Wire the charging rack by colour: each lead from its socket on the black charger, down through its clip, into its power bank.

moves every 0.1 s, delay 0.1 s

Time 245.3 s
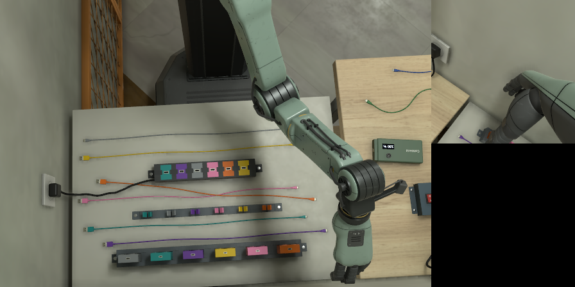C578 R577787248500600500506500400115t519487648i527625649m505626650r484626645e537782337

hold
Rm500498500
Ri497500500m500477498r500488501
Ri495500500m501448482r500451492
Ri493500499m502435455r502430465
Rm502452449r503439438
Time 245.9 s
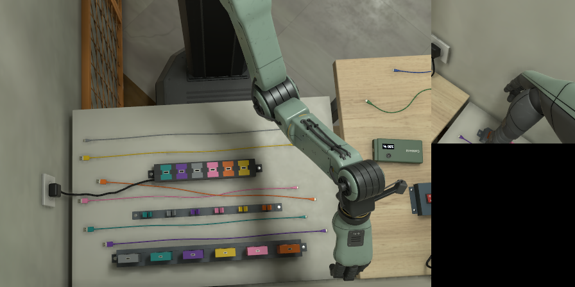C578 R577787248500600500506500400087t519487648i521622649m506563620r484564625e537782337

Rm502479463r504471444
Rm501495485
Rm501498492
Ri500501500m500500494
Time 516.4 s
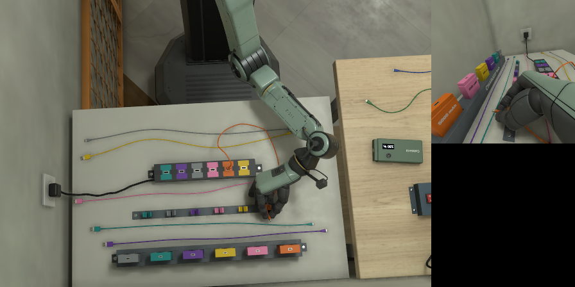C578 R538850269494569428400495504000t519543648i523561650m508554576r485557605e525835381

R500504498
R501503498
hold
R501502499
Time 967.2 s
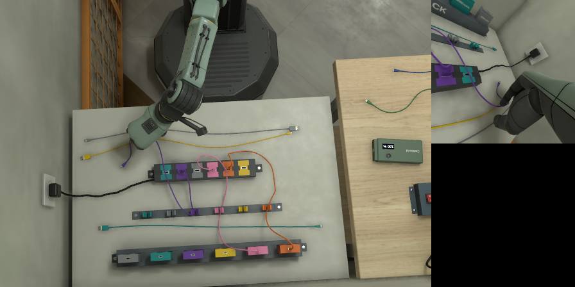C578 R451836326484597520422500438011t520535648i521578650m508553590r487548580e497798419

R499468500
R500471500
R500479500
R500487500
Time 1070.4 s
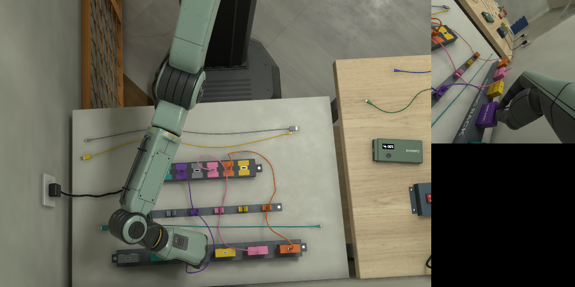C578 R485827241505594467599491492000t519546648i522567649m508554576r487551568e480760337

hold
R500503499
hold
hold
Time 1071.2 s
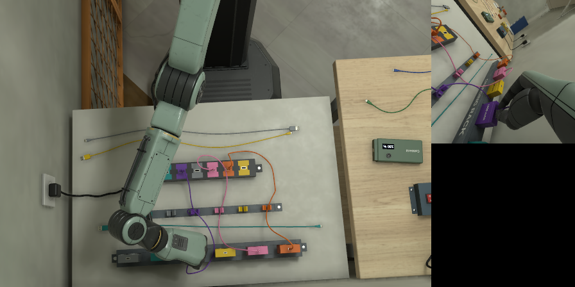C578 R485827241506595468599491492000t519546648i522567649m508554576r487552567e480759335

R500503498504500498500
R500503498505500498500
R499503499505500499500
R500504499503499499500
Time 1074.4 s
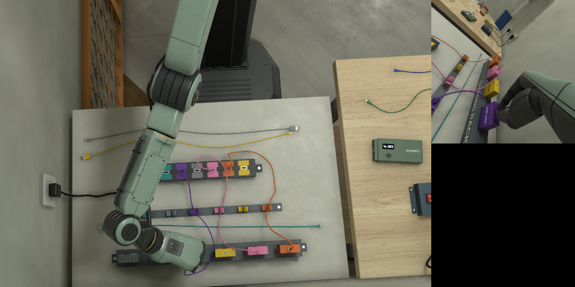C578 R485827240511596475595483476000t518547648i522567650m508554576r487552567e478758335

Rt503509497i502491496
Rt503511496i502489496
Ri502488496
R501501500500498500500i501489497
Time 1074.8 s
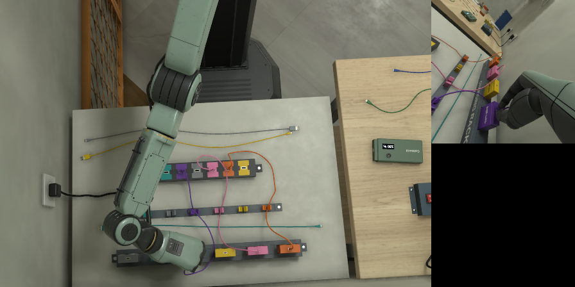C578 R484827240511596475595483476000t518547648i522567650m508554576r487552567e478758335

R501501500500497500500t502510497
R500500500500497500500
R500500500500497500500
R501501499
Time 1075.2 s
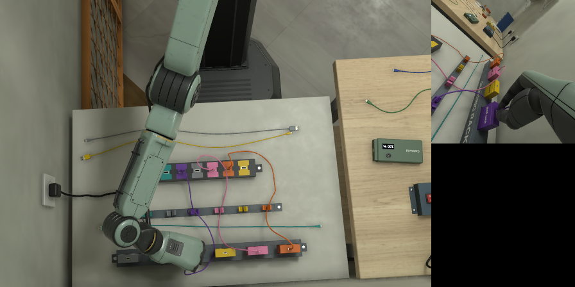C578 R485827240512596476596483480000t518546648i522567650m508554576r487552567e477756333

hold
Rt502510497i502491496
hold
hold
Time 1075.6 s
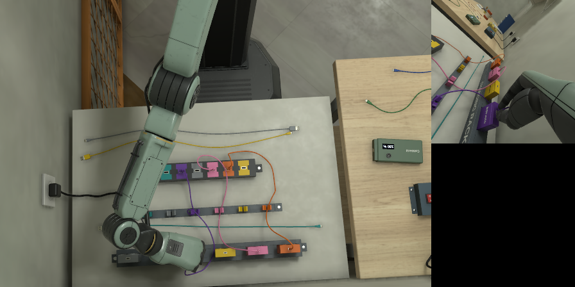C578 R485827240512596476597483481000t518546648i522567650m508554576r487552567e477755333

R500502500i501491497
R501503500
hold
hold
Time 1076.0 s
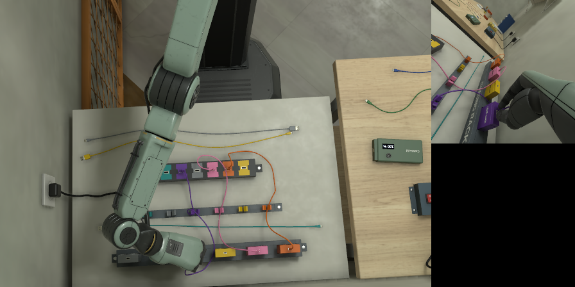C578 R485827240512596476597483481000t518546648i522568650m508554576r487552567e477755333

hold
hold
R500504500t503516495i502485495
Rt503519493i503482493
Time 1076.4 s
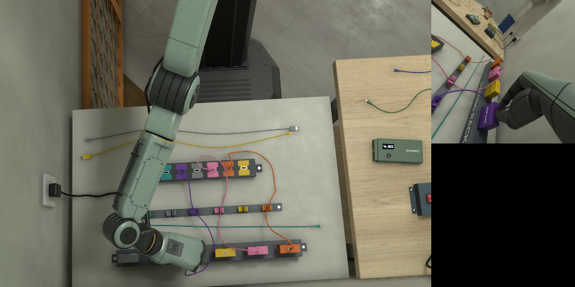C578 R485827240512596476597483481000t518547648i522568650m508554576r487552567e477755333

R501505500
R501506499t504517494
hold
hold
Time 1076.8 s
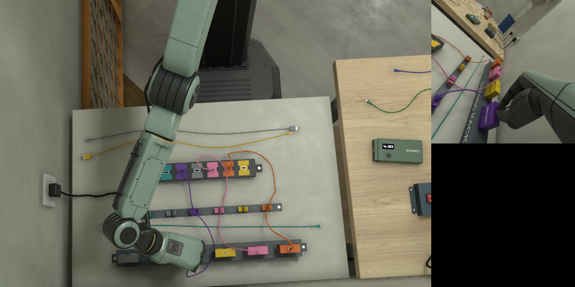C578 R485827240512596475597482481000t516548647i522568650m508554576r487552567e477754332

hold
hold
hold
R501504501t505515495i503483494
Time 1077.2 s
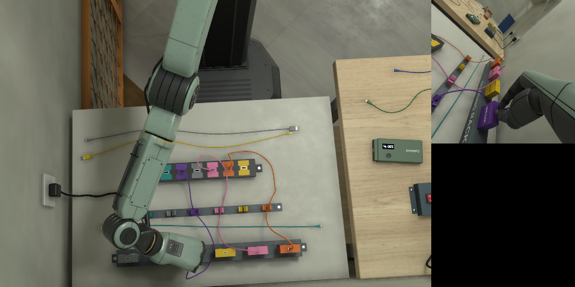C578 R485828240512596475597482481000t516548647i522568650m508554576r487552567e477754332

R501503501t505513496i502486495
R501502502t505511497i502488496
R501501502t505510497i502489496
R500499501t505509497
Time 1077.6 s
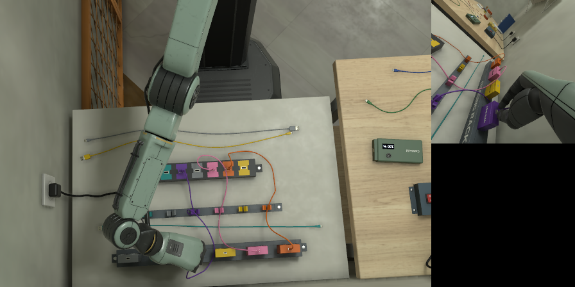C578 R485827240512596475597483481000t517547648i522568650m508554576r487552567e477756333

R500497501t504509497i501491497
R501497503t503508497
R500497506i501492498
R499498509
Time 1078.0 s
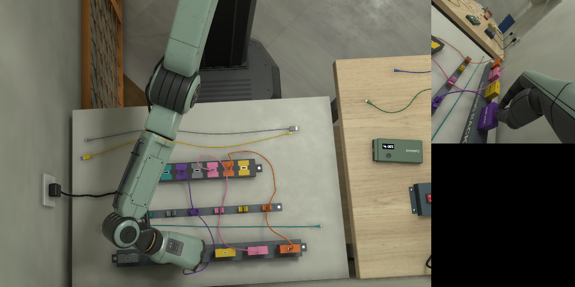C578 R485826241512596476597483481000t518546648i522568650m508554576r487552567e478758335

R499499511t502508498i501492498
R499501512
R500501512
R500501510i501493497
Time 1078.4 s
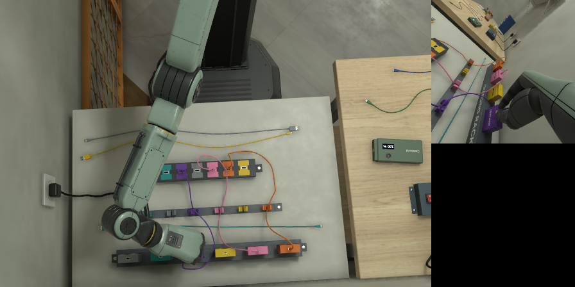C578 R484826247512596476597483480000t518546648i522568650m508554576r487552567e479763341

R500500507t502507498i501494498
R500500503t502505498i501495498
Rt501507498i501494498
Rt501508498i501493498
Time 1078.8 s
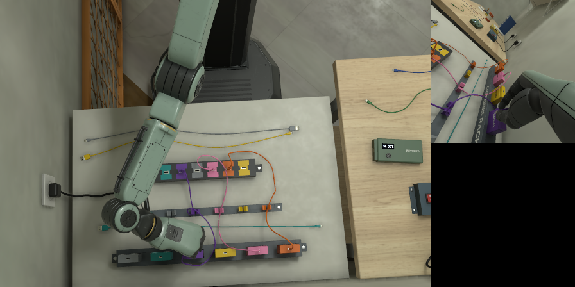C578 R484826249512596476597483481000t519546648i522568650m508554576r487552567e479765342

hold
hold
R500503501
R501506501t501506498i501494498
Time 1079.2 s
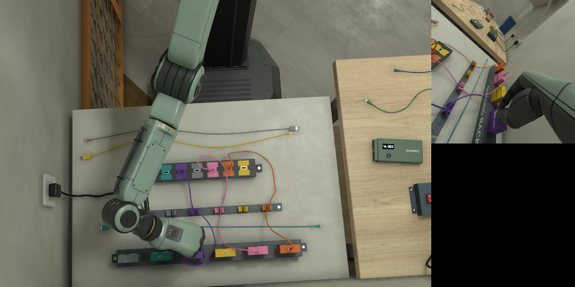C578 R484826249512596476597483481000t518546648i522568650m508554576r487552567e479765342

R501510501t501505498i501495498r500499501
R502512501t501504499i501496499m500500501r500499502
R502513501t501505498m500499502
R502513501t502508498i501493498m500500501
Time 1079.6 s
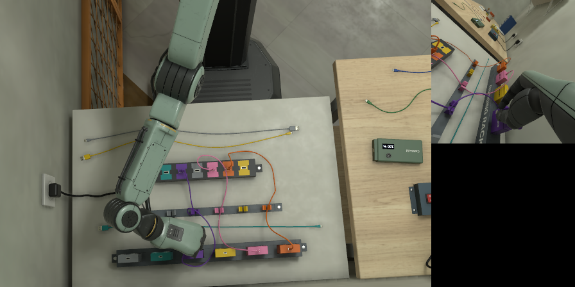C578 R485831249513596476597483481000t518546648i522568650m508554576r487551568e479764342

R501511502i501492497r500500499
R501507501i501491497m500501499
R501503500t501508497
R500501500t501509497i501493498m500500499
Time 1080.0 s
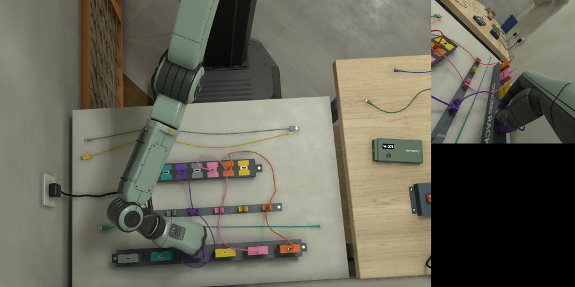C578 R485835250513596476597483481000t518546648i522567650m508554577r487551568e479764342

hold
hold
R502500501
R504501502
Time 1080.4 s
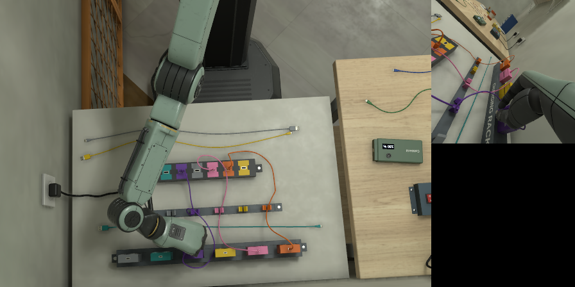C578 R485835250512596476597483481000t518547648i522568650m508554576r487551568e480764342

R505502503
R506502503
R507502503
R507502503
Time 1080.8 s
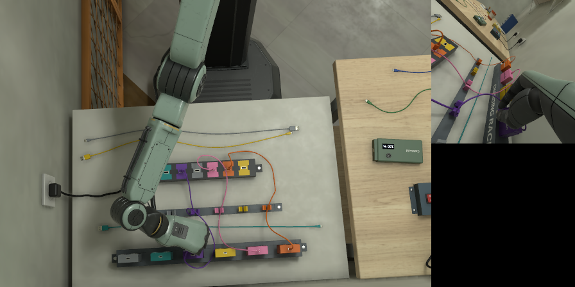C578 R488836251512596476597483481000t518547648i522568650m508554576r487551568e481766344

R505502502
R504502502
hold
hold
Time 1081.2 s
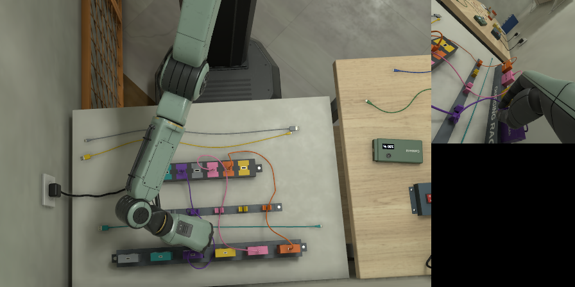C578 R490837252512596476597483481000t518547648i522568650m508554576r487551568e482767345

hold
Rt501504499i501496499
Rt501500500i500499500
Rt500499500i500501500
hold
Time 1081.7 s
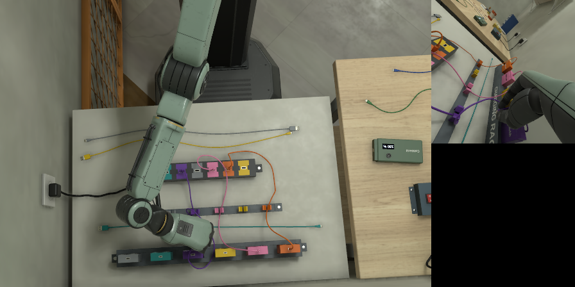C578 R490837252512596476597483481000t518545648i522569651m508554576r487551568e482767345

Rt500499500i500501500
Ri500501500
Rt500495500i499505500m500500501r500500501
Rt501492500i499507499m500501504r500498505
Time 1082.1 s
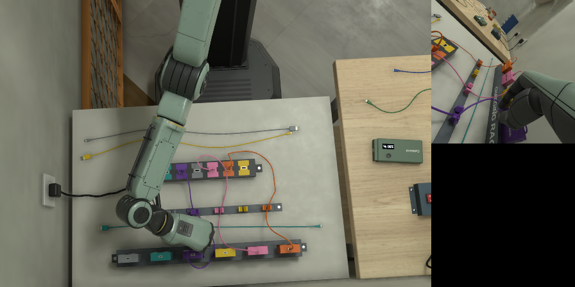C578 R490837252512596476597483481001t518542648i522572650m508554577r487551568e482767345

Rm500498508r500497508
Rt501495500m500499505r500497508
Rm500499508r500499506
Rm500500506r500500504
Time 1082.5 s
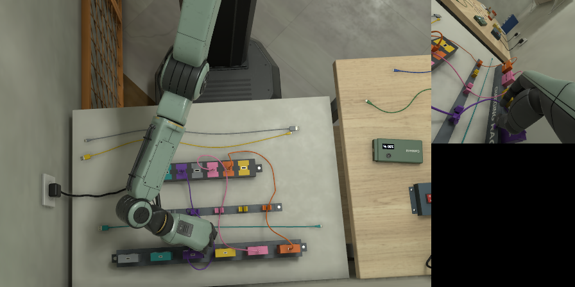C578 R490837252512596476597483481009t519536648i521577650m508553585r487548578e482767345

Rm500500506
hold
hold
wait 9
R501499502
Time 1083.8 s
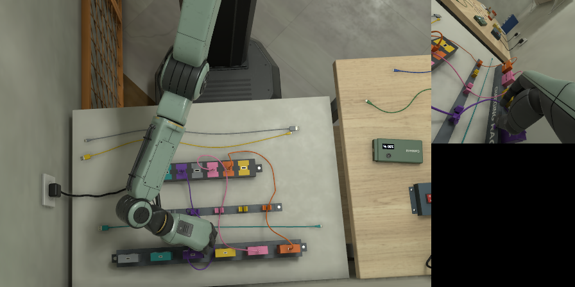C578 R490837252512596476597483481010t519536648i521577650m508553589r487548579e482767345

R502498504
R503496505
R504495507
R504492508
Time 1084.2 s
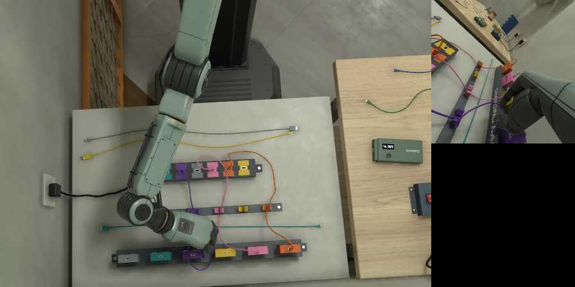C578 R491835254512596476597483481010t519536648i521577650m508553589r487548579e484770348

R503487507
R502483507
R501480507
R501478507
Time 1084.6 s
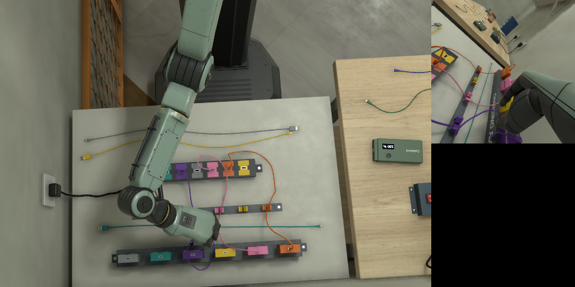C578 R492828257512596475597483480010t519536648i521577650m508553589r487548579e485773352

R501479507
R500483506
R500488504
R501494502
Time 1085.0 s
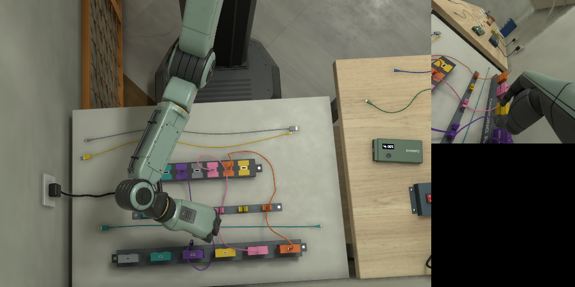C578 R492820260512596476597483480010t519536648i521577650m508553589r487548579e486774355

hold
R500500500
hold
hold
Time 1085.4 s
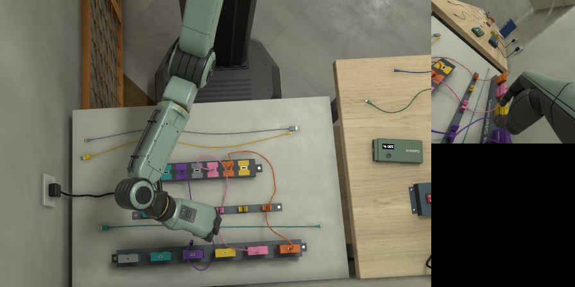C578 R493820260512596476597483481010t519536648i521577650m508553589r487548579e486774355

Ri499500501
Rt500494502i498507502
Rt500480503i498522503
Rt500464501i499537500
Rt501460498i500538497
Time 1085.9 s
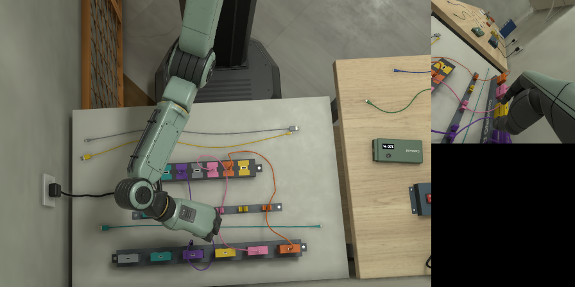C578 R493820260512596476597483481039t519518651i519598653m508553590r487548579e486774355

Rt501469496i501527495
hold
Ri500504499
Ri500501500
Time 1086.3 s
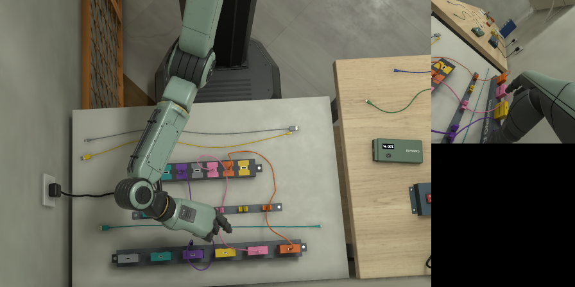C578 R493820260512596476597483481083t520487647i520626648m508553590r487548579e486774355

hold
Rt500502501
R500501500t500509501i500496501
R499502500499499501500t500513501i500493501
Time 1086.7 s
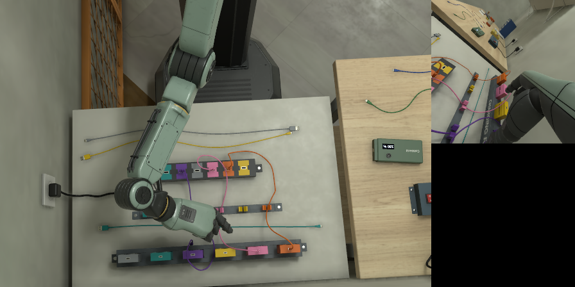C578 R492820260512596476597483481076t520492649i520622649m508553590r487548579e486774355

R498504499497498501500t500514500i500491501
R498506499496498502500t500511500i500491500
R498507499495498503500t500511500i500490500
R498507498495498503500t500509498i500490500
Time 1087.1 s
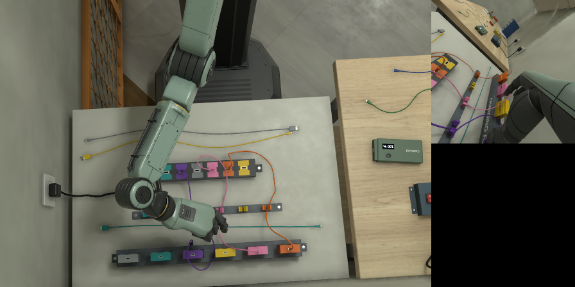C578 R492822259510595471598485485057t520506649i520611650m508553590r487548579e486775356

R497508498495497503500t500511491i500489499
R497509498495497503500t501511484i500489493
R497509499494498503500t502510483i501489488
R497508499494498503500i502491483
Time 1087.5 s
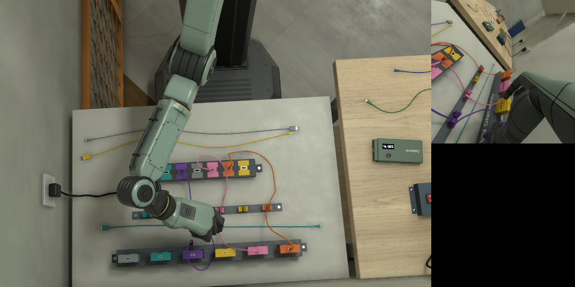C578 R490826258507593463599488490035t521520634i520596643m508553590r487548579e487776357

R497508499495497503500t501506495i502491487
R497508498495497503500t500508498i501491493
R497508498494498503500t500510499i501490498
R497508499494498503500i501490500
